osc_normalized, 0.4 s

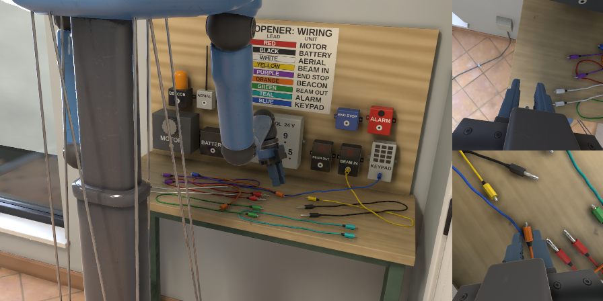R 484 -267 54, -16 -36 -92, -91 42 0, 19. L 366 312 185, 39 0 -92, 0 -100 0, 26. Base. Camera -986 -597 699, 89 32 -34, 35 -94 3

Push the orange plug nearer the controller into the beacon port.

[0.007, -0.001, -0.130, 0.007, 0.013, 0.011, 0.60, 0.000, 0.000, 0.000, 0.000, 0.000, 0.000, 0.45, 0.000, 0.000, 0.000]
